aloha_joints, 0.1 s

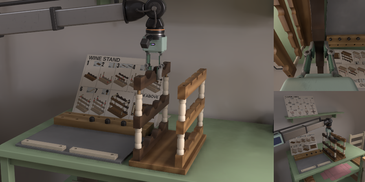R joints -11 97 220 220 0 -97 101, 927 172 1075, 0 1 -100, -100 0 0, 24. Torso joints 707. Camera 1332 -1122 1336, -33 92 -23, 94 34 1
[-0.191, 1.689, 0.220, 0.220, 0.008, -1.690, 1.768, 0.24, 0.707]

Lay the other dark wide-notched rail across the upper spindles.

[-0.191, 1.677, 0.219, 0.219, 0.008, -1.678, 1.767, 0.00, 0.707]
